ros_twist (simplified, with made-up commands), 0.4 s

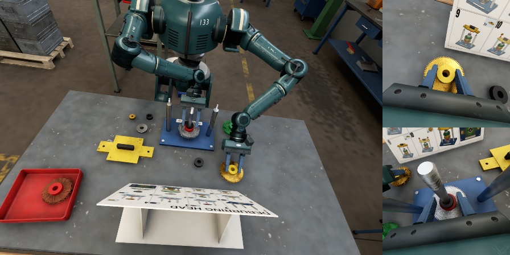R 418 58 78, 71 0 -70, 1 -100 0, 49. L 590 256 28, 72 0 -69, 1 -100 1, 41. Base. Camera 949 25 713, -63 5 -78, -7 99 12

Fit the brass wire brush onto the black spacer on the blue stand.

right_twist: {linear: {x: -0.078, y: -0.019, z: 0.057}, angular: {x: 0.01, y: 0.11, z: 0.00}}
right_gripper: {position: 0.053}
left_twist: {linear: {x: -0.002, y: -0.001, z: 0.077}, angular: {x: 0.00, y: 0.00, z: 0.00}}
left_gripper: {position: 0.030}
cmd_vel: {linear: {x: 0.000, y: 0.000}, angular: {z: 0.000}}
